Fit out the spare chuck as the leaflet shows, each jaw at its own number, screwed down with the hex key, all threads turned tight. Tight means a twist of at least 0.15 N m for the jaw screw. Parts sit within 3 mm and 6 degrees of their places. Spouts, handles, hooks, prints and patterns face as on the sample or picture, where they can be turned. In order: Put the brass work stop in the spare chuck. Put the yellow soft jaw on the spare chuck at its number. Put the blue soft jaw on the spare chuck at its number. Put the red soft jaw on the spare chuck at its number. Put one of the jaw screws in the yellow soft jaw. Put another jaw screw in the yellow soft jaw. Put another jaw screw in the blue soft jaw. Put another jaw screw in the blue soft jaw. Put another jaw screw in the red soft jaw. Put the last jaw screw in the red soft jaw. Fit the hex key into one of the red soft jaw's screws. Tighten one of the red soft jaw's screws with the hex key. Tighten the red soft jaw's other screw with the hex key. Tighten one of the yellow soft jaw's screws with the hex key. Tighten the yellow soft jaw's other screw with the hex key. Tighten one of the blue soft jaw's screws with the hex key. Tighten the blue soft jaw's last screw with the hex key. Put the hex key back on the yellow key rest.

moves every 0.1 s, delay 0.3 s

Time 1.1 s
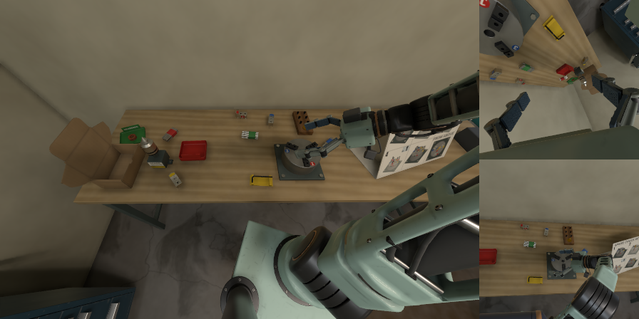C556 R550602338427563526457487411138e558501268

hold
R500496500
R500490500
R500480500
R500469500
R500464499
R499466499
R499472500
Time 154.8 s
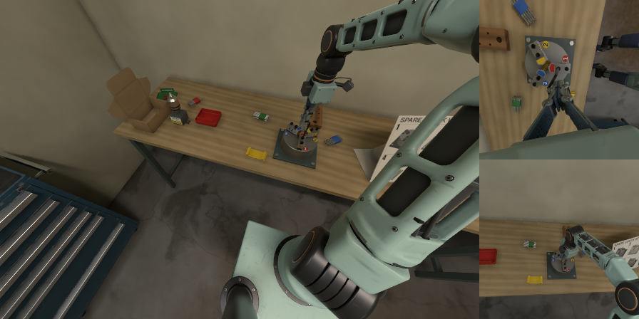C556 R564616375501600500508500400000e570513293

R519500476500482500500e509492479
R504500471500483500500e500487475
R489500473500483500500e494487478
R478500479500482500500e492489485
R471501493499482500500
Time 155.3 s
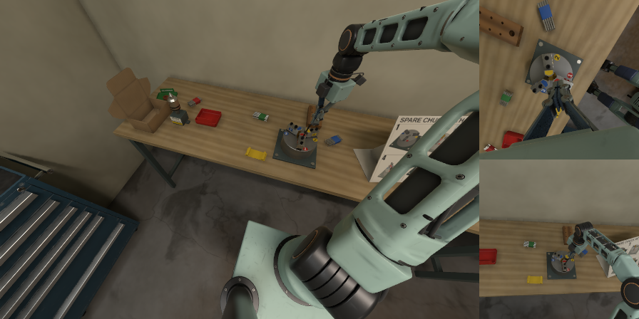C556 R577616374500600500541500409000e578516291

R471501508499482500500
R479501521499482500500
R490500529500482500500
R505500529500482500500
R518501523500483500500
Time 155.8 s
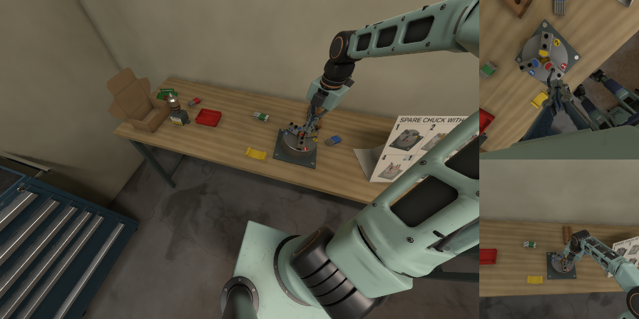C556 R568616366500600500566500425000e575512287

R528501511500483500500
R531500498500482500500e519507494
R524500483500482500500e516499482
R515500473500482500500
R499500471500482500500
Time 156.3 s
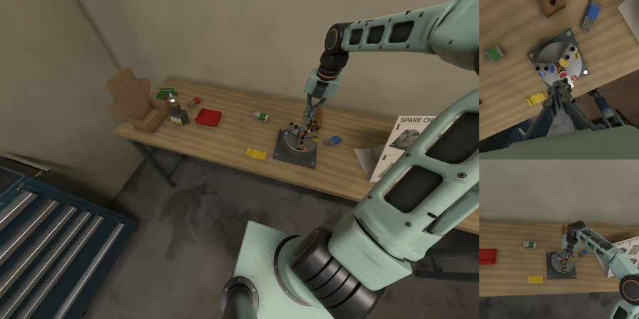C556 R570617379500600500589500454000e581520296

R486500474500482500500
R475500484500482500500
R470500497499482500500
R472501513499482500500
R480501524499482500500e506516524
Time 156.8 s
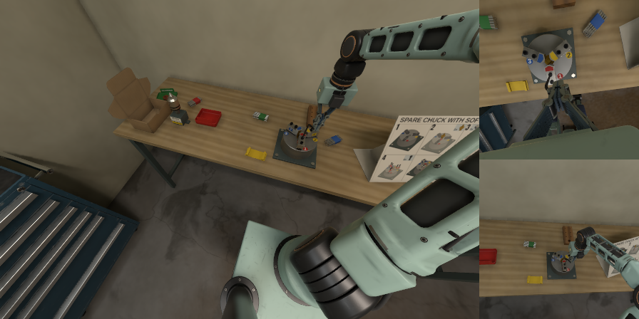C556 R575617367500600500599500486000e584516285

R496501529500483500500e511520525
R510501529500483500500
R523501519500482500500
R529500508500482500500
R529499492501482500500
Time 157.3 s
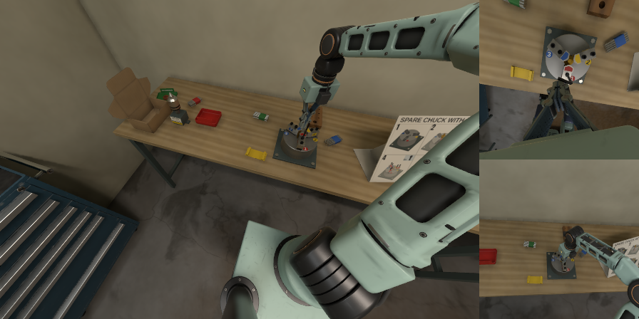C556 R564617374500600500598500520000e585520292

R522500479500482500500
R509500472500482500500e510493475
R496501471500482500500e506492476
R482501477500482500500e501492484
R472500488499483500500e497496496
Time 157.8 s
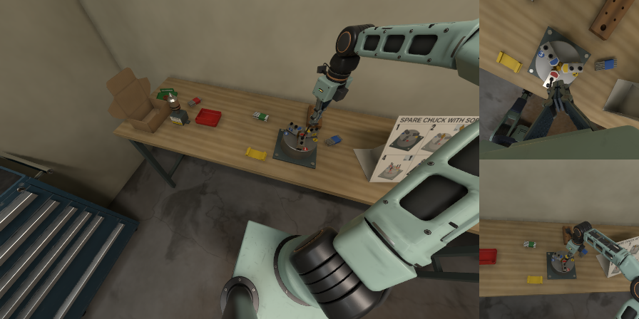C556 R576617375500600500586500551000e592525291

R470500504499483500500e497503511
R475501517499482500500e498510521
R486501526500482500500e501516527
R499501530500482500500
R515500525500483500500
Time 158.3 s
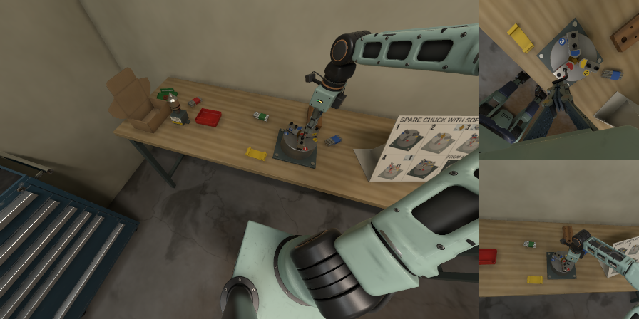C556 R568617366500600500564500576000e593522286

R525501517500482500500
R529500502500482500500
R528500488500482500500
R519500476500483500500e516499475
R506500470500482500500e514496473
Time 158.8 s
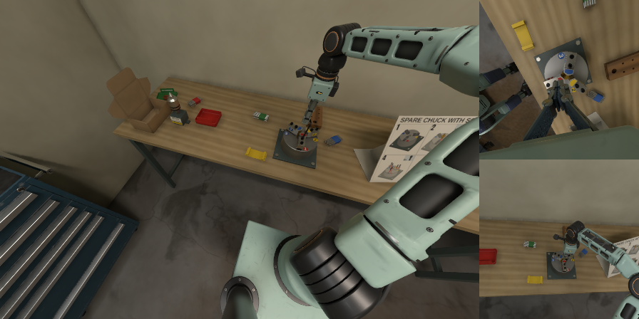C556 R569617379500600500535500594000e595531296

R493500474500482500500
R484500481500482500500
R480501490499482500500
R481500498499483500500
R485500502499483500500
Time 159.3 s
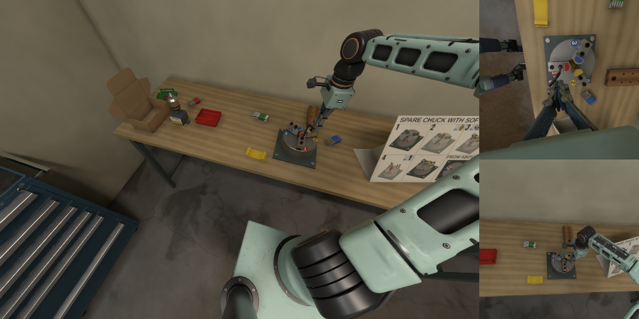C556 R576617368500600500502500600000e602530286

R489500503500482500500
R493501503500482500500
R497501501500484500500e506509504
R501500497500490500500
R505499492500496500500
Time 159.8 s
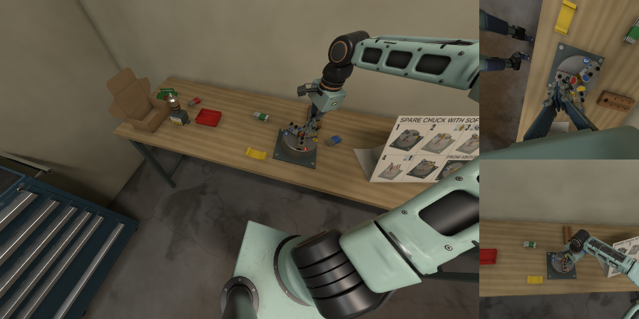C556 R568617366500600500469500595000e602531287

R504495492
R502490496
R501483502
R502478507500499500530
R501483514499496500500
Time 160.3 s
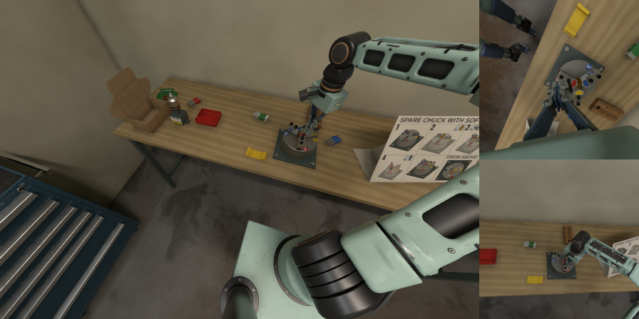C556 R568617364500600500454500589000e605533285

R501492520499495500500
R501499517500496500500
R501502508
hold
hold
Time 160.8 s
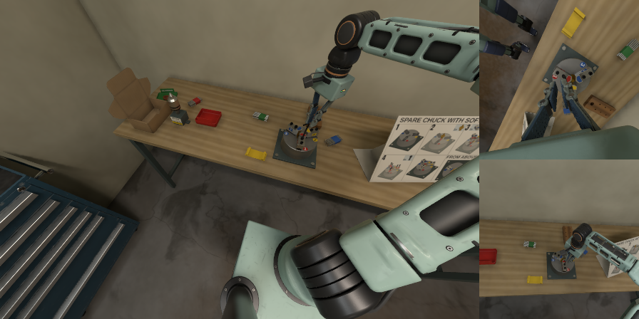C556 R569608369500600500450500587018e602532288

R500501500
hold
hold
hold
hold
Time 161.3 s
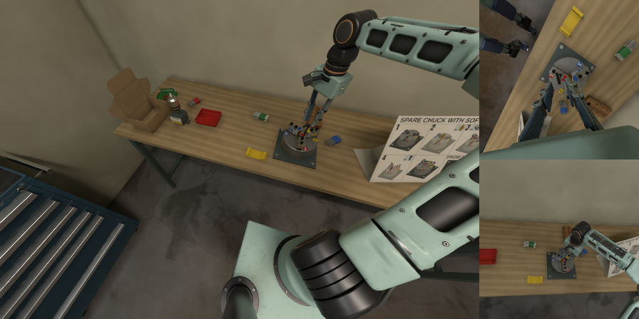C556 R569609371500600500449500586030e602533290

hold
hold
hold
hold
hold
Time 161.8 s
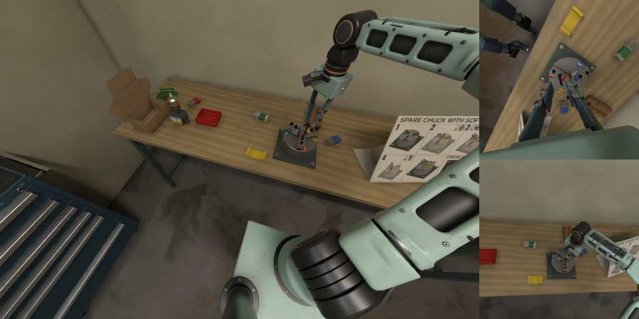C556 R569609371500600500449500586030e602533290

hold
hold
hold
hold
hold
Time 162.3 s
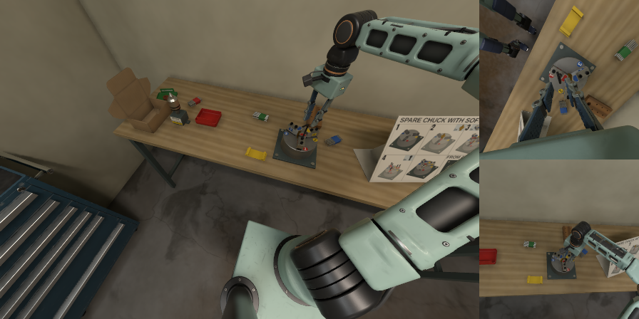C556 R569609371500600500449500586030e602533290

R500501500
R499505500
R499511499499500500500
R499517499e505509504
R499520500500501500500
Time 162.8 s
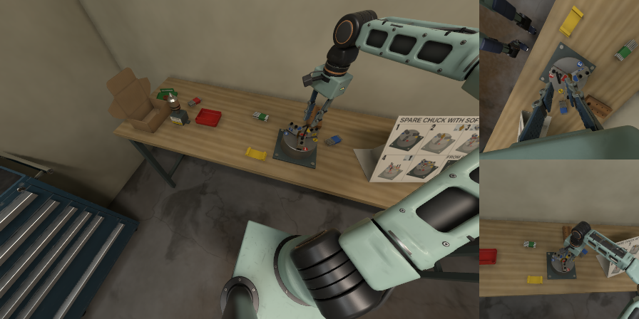C556 R569609371500600500449500586030e602533290

R500516500
R500509500500501500470
R500504500500502500500
R500501501500504500500
R500500501500510500500
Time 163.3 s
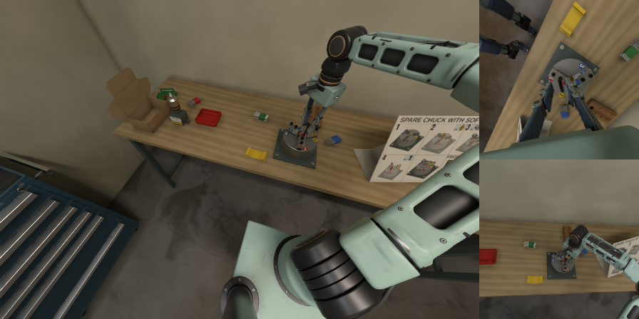C556 R568617371500600499450501586030e604536291

R500500501500515500500
R499501501500517500500
R500501501501517500500
R500500501501518500500
R500500500500518501500
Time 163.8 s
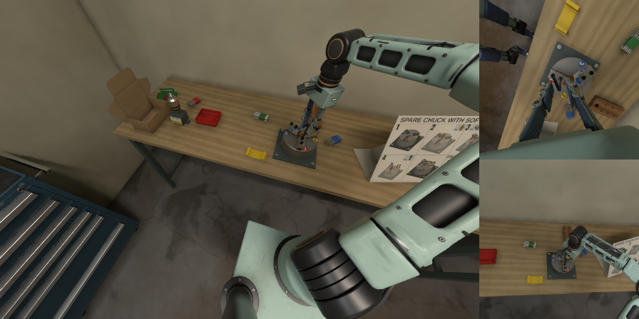C556 R568618371500600499462501593028e603535292

R499500501500517500500e497498501
R499500501500517500500
R500500501500518500500
R500500501500518500500
R500500501500517500500
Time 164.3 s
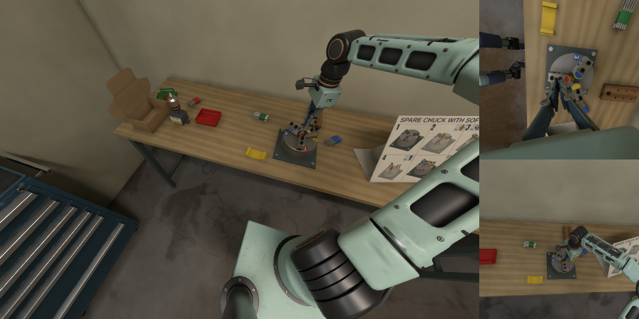C556 R568619372499600500494500600005e600532291

R500500501500518500500
R501500501500518500500
R501500501500518500500
R501500501500518500500
R501500501500518500500e497498502
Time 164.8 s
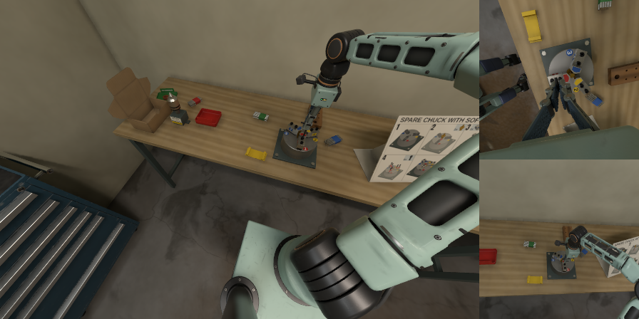C556 R568619373499600500528500596005e597529291

R501500501499516500500
R501500501499513500500
R500500501500508500500
hold
hold
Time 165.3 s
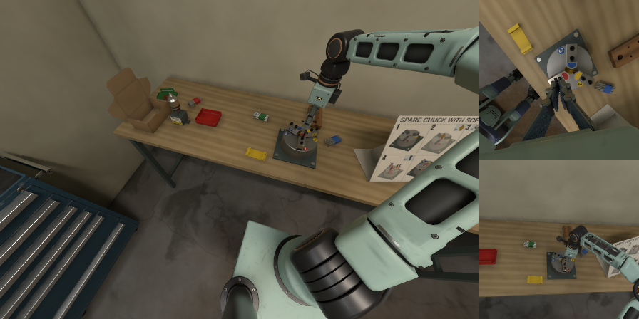C556 R569619373499600500556500583005e595527292

R499500500499504500500
R500500500499506500500
R500500500500506500500
R500500500500505501500
hold
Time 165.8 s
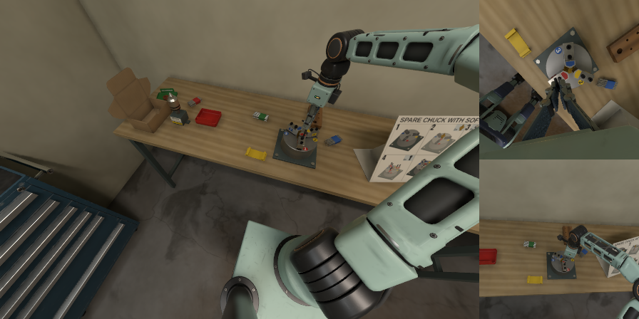C556 R569619374500600500563500577005e594526292

R499500501499502500500
hold
R499500500
R499500500500500501500
R499500500499495501500
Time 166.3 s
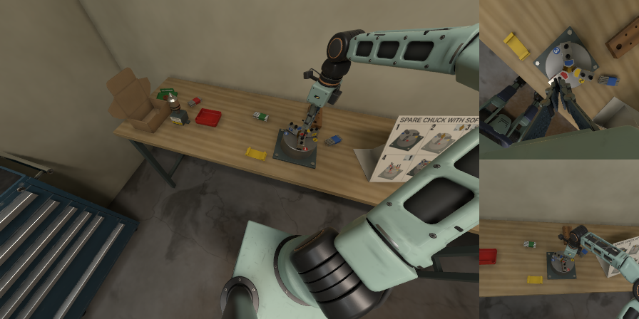C556 R569619374499600501568500573005e593526292

R499499500499490500500
R499497500500492500500
R499494499
R500491499
R501489500
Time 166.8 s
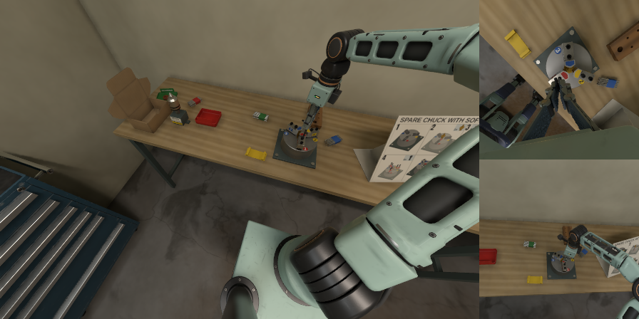C556 R569619374499600500562500578005e594526292

R502489501500502500500
R504490503500503500500
R510488507500506500500
R517485511499510500500
R525484517500515500500
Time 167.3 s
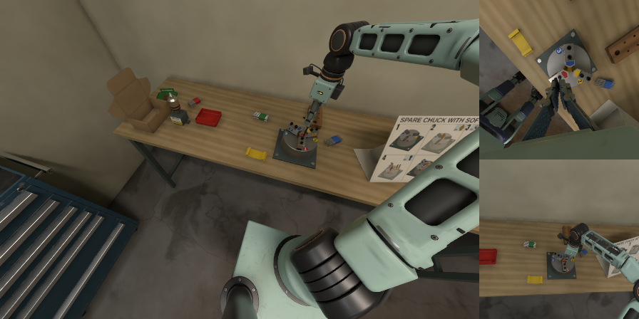C556 R569614374499600500561500579005e593525290

R530486522500518499500e501510513
R532492522500519499500
R528499520500518499500
R520502515501516499500
R513504509501514499500
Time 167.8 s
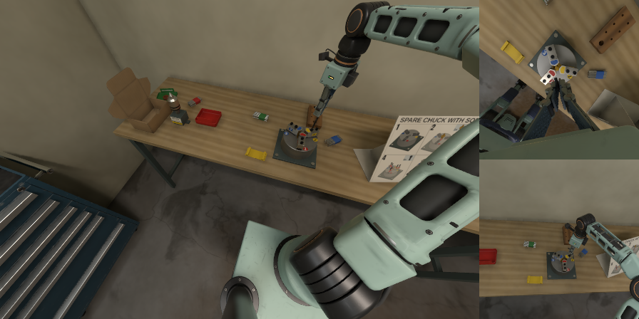C556 R578607380499600500574501567005e593527295

R506504504501509499500
R502503501500505500500
R500502500500502500500
R500501500500501500500
hold
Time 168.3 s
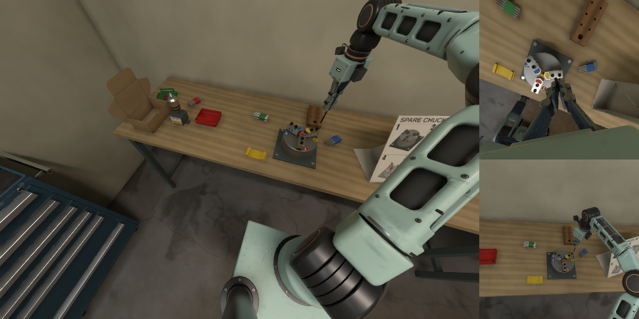C556 R589607388500600500591500541005e592531300

hold
hold
R500504499
R500509499501501500500
R500513499
R500514499502501501500
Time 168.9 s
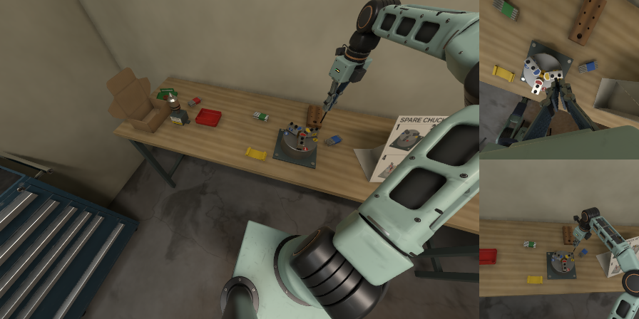C556 R589608388500600500592500539005e592531300

R500511499501501501500
R500506500
R500503501
R500502500
hold
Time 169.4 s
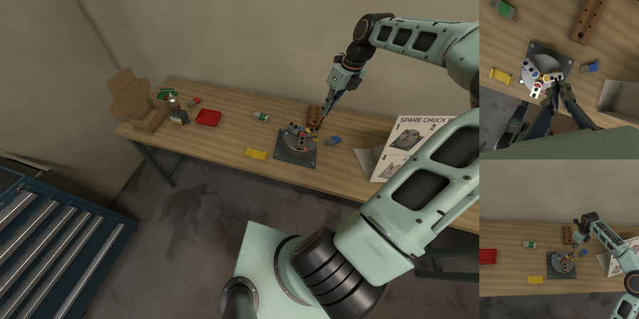C556 R589614388499600502593500537005e594532299

hold
hold
R500502501
R500503501
R500503501
R500502500
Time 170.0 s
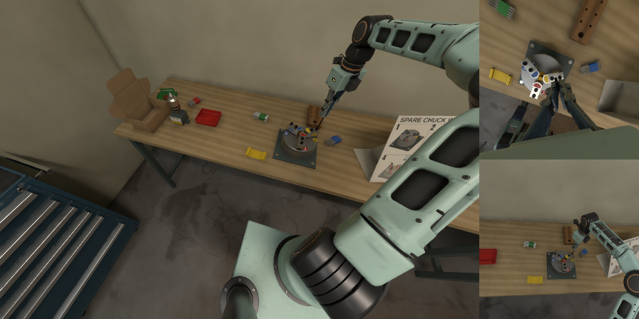C556 R589615388499600502593500537005e594532299

R500503500
R501503500
R500503500
R500503500
hold
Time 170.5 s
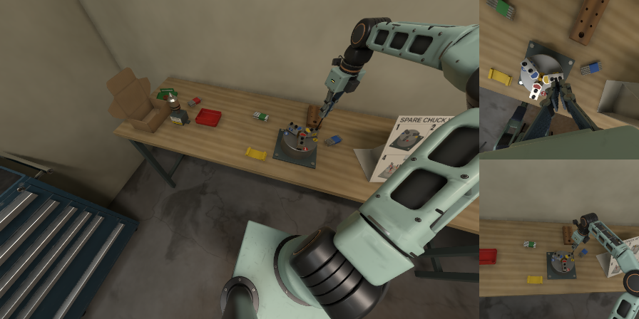C556 R589616388499600502593500537005e594533300

hold
hold
R500500500500500500516
hold
hold
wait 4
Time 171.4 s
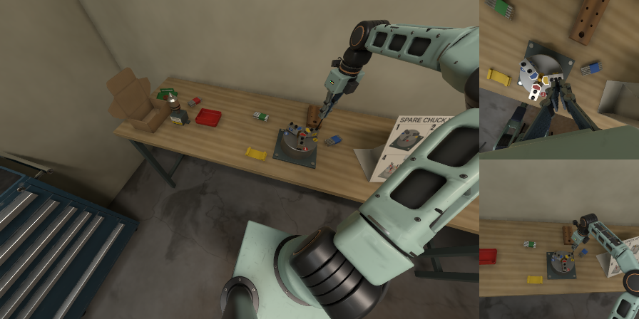C556 R589618388499600502593500537005e594533300

hold
R501500496
R504499490499500499500
R506497484498500499500e504495489
R507497479
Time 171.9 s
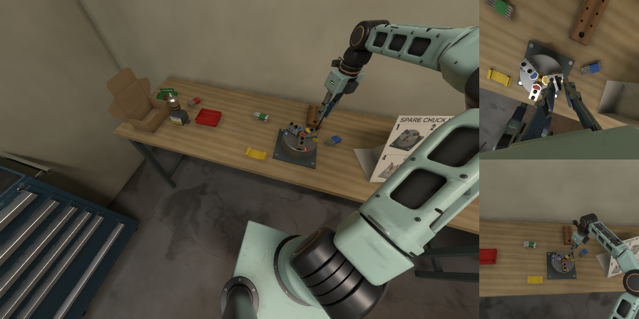C556 R589618388499600502593500537022e594533300

R508498478
R506497482
R499498490500499500478
R487500497500497500500
R478500505500496500500
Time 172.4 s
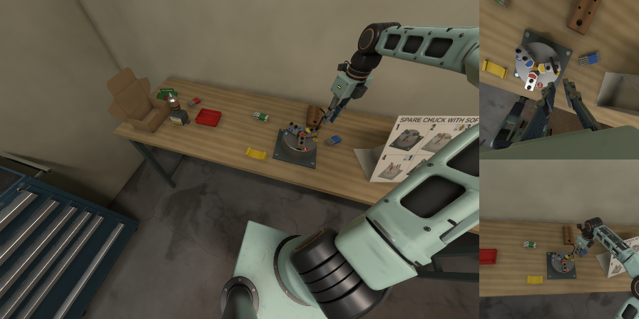C556 R593616378500600500593500537022e596529293

R473500513499495500500
R480500523499495500500
R490501531500495501500e497519528
R504501531500495501500e500522526
R517501526500495500500e502521521
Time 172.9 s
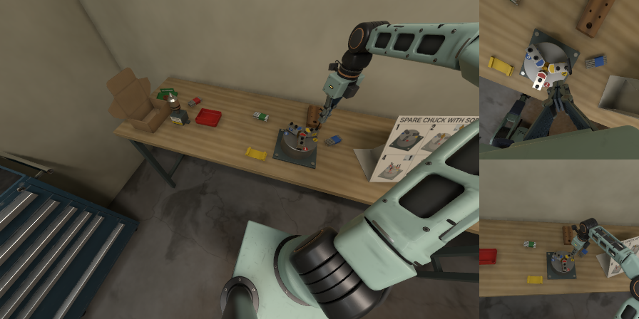C556 R584616380500600500590500543000e594527293

R525500515501496500500
R530500502501496499500
R529500487501495499500
R519500476500495500500
R505500470500495500500
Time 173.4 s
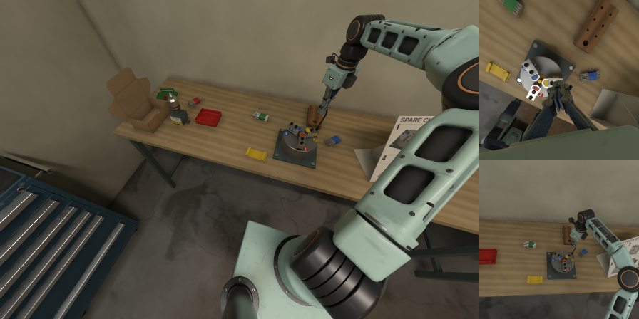C556 R590616393499600500586501551000e594537305

R489500473500495500500e504484475
R477500481500495500500e499487484
R470500494500495500500e494493497
R472500508499495500500e492501511
R478500521499496500500e492509522
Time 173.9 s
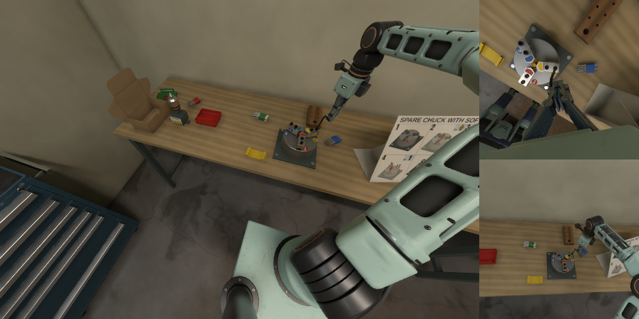C556 R595616382500600500582500558000e598532294

R491501528499496500500
R505501529500495500500
R518501522500495501500
R528500511500495500500
R529500497501495500500
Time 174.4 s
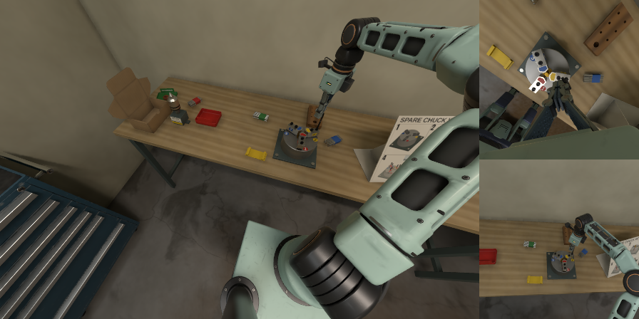C556 R583616388500600499576500565000e594533300

R525500483501495500500
R513500473501496500500
R500500469500495499500e510485471
R486500474500495499500
R474500485500495500500
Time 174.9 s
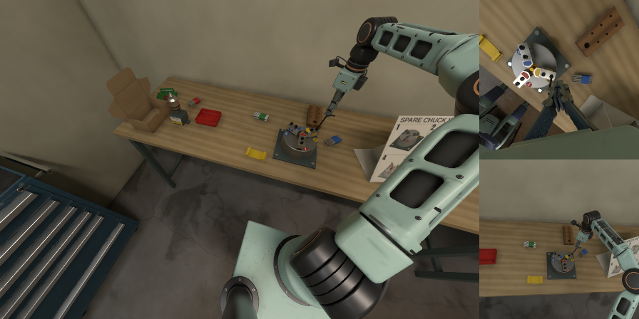C556 R596617388500600500569500572000e597538302

R470500499499495501500
R472500513499495501500
R483501524499496500500
R496501530500496500500
R510501527500495500500
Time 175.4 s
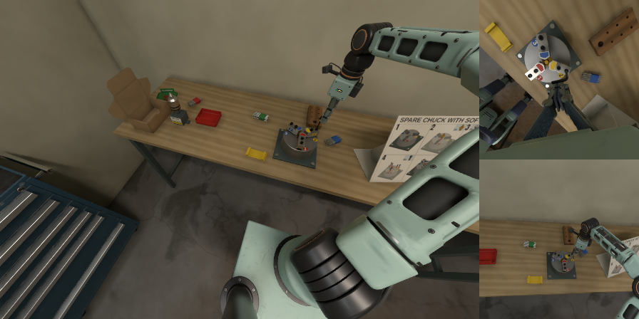C556 R586617381500600500562500578000e598531293

R522500519500495500500
R528500506500495500500
R529500492501495500500e514504490
R522500480501495500500
R511500471500496500500
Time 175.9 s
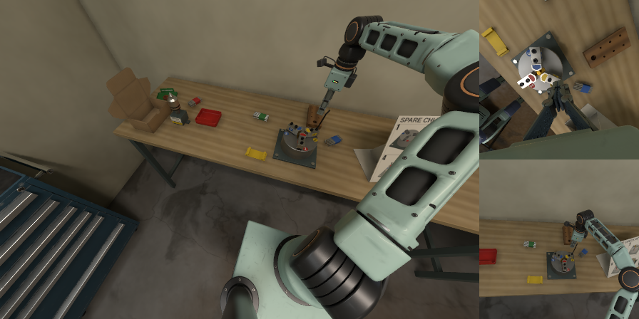C556 R589617393500600499555501583000e595539305

R494500471500495500500
R480500476500495499500
R473500489500495500500
R470500504499495500500e494500507
R476501517499495500500
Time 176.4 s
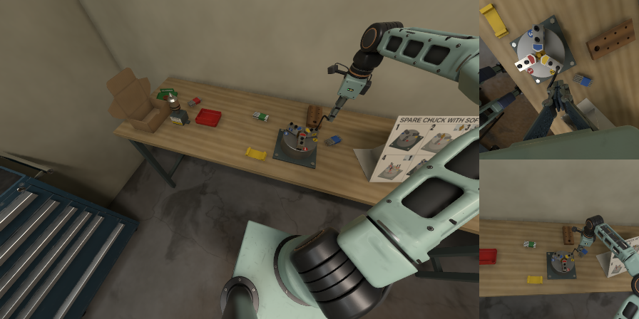C556 R594617381500600500547500588000e601536295

R486501527499496500500
R500500529500496501500
R514501526500495500500
R525500515501495500500
R530500502501495500500
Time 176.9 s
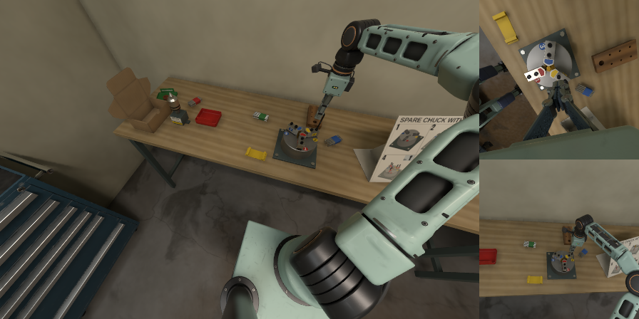C556 R583617387500600500540500592000e597536300

R528500487500495500500
R519500476500495500500e515494477
R504500472500495500500e513489472
R491500471500496499500e507485474
R479500479500496500500
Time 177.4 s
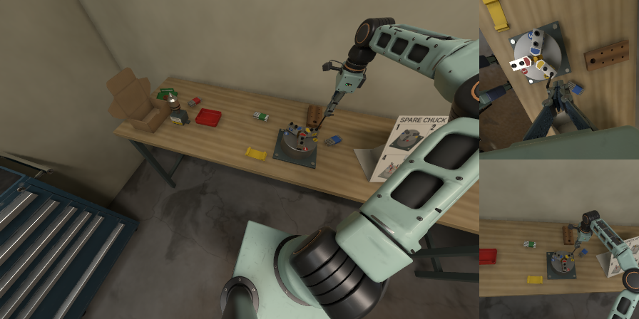C556 R595617389499600500531500595000e599541303

R474500491500495500500
R477500502499496500500
R481500510
R487500512
R492501511
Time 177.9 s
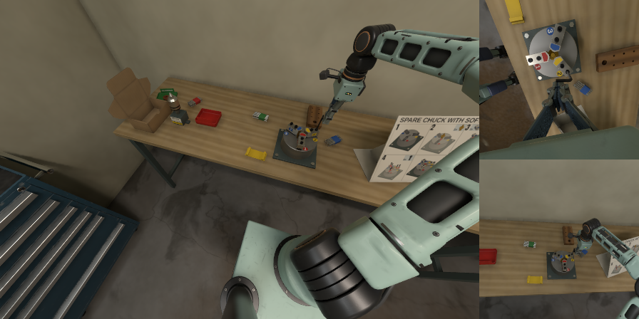C556 R588617379501600501522499597000e602534292

R496501508
R499500505
R499500500
R498500494
R498497491
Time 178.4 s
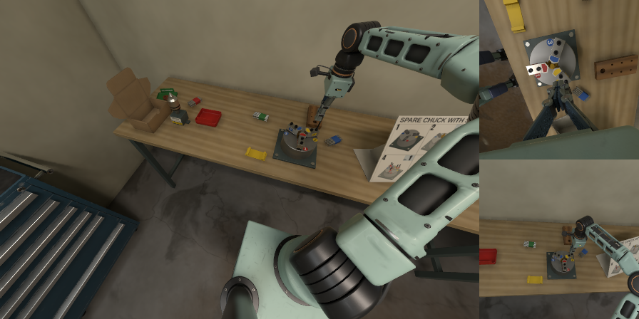C556 R583618384500600499522500598000e599536298

R499492493
R501486498
R503480502
R507479507500500500530e499501503
R513487512
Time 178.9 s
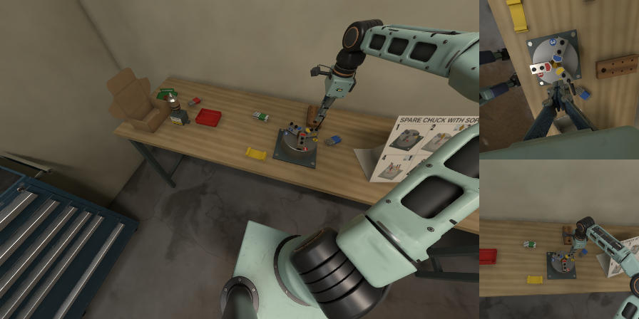C556 R582615381500600500522500598000e599534296

R514497512
R508502508
R503502503
hold
hold
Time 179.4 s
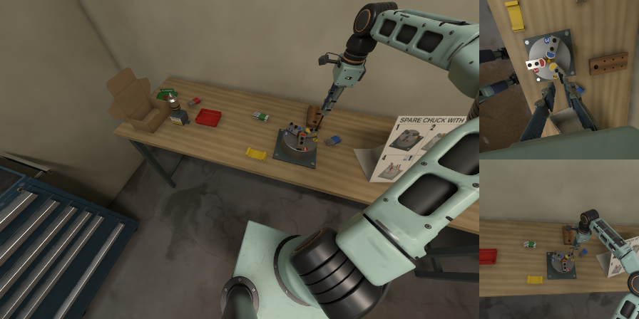C556 R587609386500600500522500598028e598535298

hold
hold
hold
hold
hold
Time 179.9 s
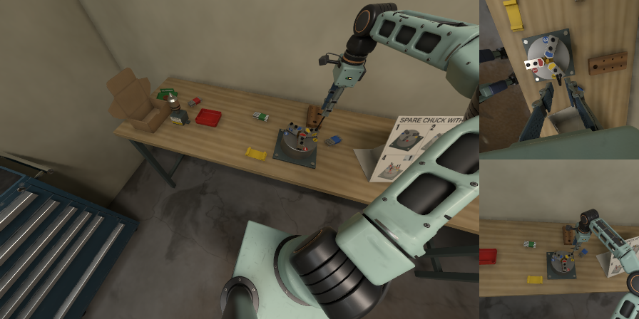C556 R588609386500600500522500598030e598536299

hold
hold
hold
hold
hold
